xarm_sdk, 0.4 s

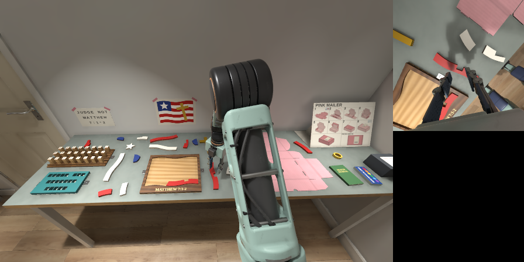R 504 38 871, -1 0 -100, -64 -77 1, 42. Base. Camera 7 135 1491, 80 0 -60, 0 -100 0
arm.set_servo_cartesian([504.2, 38.0, 871.1, 179.6, 0.1, -39.8])
arm.set_gripper_position(260)
base.move(0.0, 0.0, 0.0)

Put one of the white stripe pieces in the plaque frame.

arm.set_servo_cartesian([529.9, -45.0, 861.3, 179.2, 0.1, -21.8])
